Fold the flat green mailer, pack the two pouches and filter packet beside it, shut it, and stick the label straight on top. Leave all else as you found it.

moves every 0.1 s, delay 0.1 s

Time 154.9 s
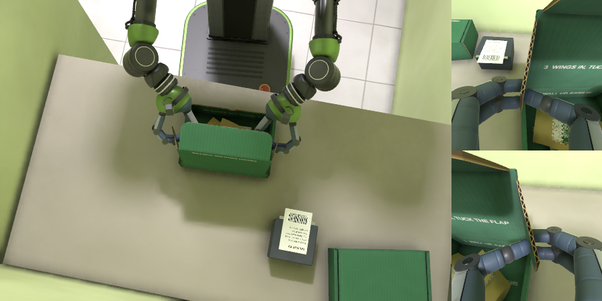C580 R471803307502552415400499496000t500497626i512510631m488514627e455757436 L532803302485552416402501519000t500504626i512490630m488488627e565757428

R517514519486511499500i500480488 L487514521487488504500i500518489m500501499
R510519521483505500500i500480487m500499500 L495519523483495503500
R505526523482501502500 L500525524482499501500
R501532523482498503500i500480488 L504530523482502500500m500503498
R497531520484498504500 L508529519484502499500
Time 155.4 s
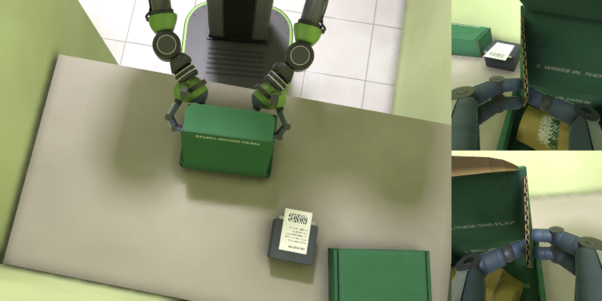C580 R476809315491531405400502510000t500497627i512512631m488513628e451755446 L529810311495531405400498505000t500505628i512487631m488489627e571755437

R492527515488498504500t500509493i500479487 L510524514487502499500
R492519509492499503500 L509516508491502499500
R494512505
Ri500479488m500495497
Li500515491m500504498
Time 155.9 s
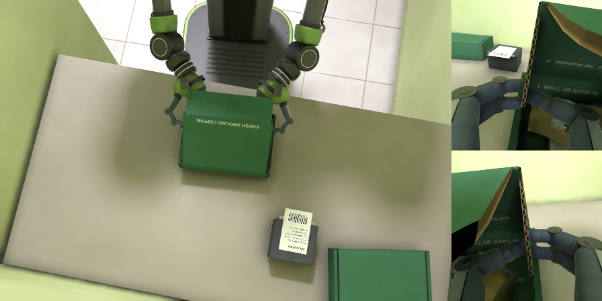C580 R474815319492519402400500508000t500496627i512510630m488512627e452756445 L532816315493519402400499507000t500505628i512491630m488489627e570756437

hold
hold
hold
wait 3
Rt500507496i500488493m500499499
R500504502501501500500t500501500i500498500m500499500 Lt500490493m500505497
